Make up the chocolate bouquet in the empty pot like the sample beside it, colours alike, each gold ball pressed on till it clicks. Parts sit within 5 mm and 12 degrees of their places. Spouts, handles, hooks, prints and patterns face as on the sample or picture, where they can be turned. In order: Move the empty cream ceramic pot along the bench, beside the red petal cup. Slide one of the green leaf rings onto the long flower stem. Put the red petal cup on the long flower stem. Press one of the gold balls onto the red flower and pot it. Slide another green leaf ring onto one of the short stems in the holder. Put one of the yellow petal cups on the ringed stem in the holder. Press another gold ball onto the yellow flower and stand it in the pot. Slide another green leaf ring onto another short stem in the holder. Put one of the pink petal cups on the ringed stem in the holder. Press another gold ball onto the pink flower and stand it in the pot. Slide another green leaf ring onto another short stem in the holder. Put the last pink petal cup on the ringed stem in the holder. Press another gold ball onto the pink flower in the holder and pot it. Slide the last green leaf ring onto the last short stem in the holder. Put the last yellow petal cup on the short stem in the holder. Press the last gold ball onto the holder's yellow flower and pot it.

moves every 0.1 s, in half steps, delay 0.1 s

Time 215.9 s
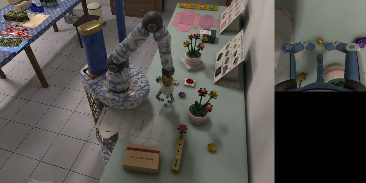C544 R533754488501600500599499511031t500477632i520511633m480512633e510613484

R500528500
R500536500
R499536497499498502500
R499532497
R500526500
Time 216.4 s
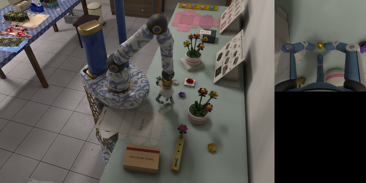C544 R533761488500600500599500511031t500477632i520511633m480512633e516619486

R499514502
R500504500
hold
Rt500503500i497499500m502499500
Rt500505500i495498500m504498500
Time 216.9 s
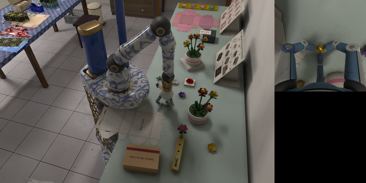C544 R533765487500600500599500511030t500477632i520511633m480512633e520622487

Rt500505500m504498500
Rt500504500i496497500m504498500
Rt500503500i496497500m504497500
Rt500503500i496497500m504497500
Rt500504500i498499500m504497500
